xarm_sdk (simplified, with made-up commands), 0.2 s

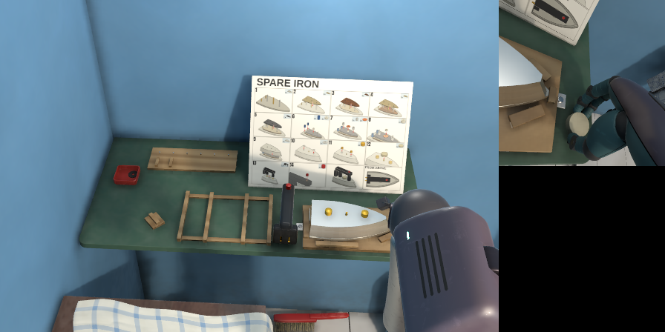R 276 -341 866, 0 0 -100, 43 -91 0, 29, tips 15 24 124, 24 67 125, 6 68 125, -10 40 58, -21 40 53. Base. Camera -202 623 2014, 56 -48 -67, -66 -75 0
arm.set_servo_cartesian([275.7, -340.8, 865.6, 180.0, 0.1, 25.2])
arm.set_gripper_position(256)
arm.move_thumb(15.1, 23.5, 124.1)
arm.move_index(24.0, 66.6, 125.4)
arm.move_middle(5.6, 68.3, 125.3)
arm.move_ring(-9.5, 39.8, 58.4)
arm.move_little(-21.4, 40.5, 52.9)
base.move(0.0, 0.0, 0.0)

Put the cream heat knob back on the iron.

arm.set_servo_cartesian([278.5, -339.4, 891.8, 179.9, -0.2, 25.4])
arm.set_gripper_position(125)
arm.move_thumb(15.9, 37.4, 121.1)
arm.move_index(22.9, 58.8, 123.5)
arm.move_middle(5.5, 61.7, 123.2)
arm.move_ring(-9.5, 40.3, 57.2)
arm.move_little(-21.3, 41.0, 52.0)
base.move(0.0, -0.1, 0.0)
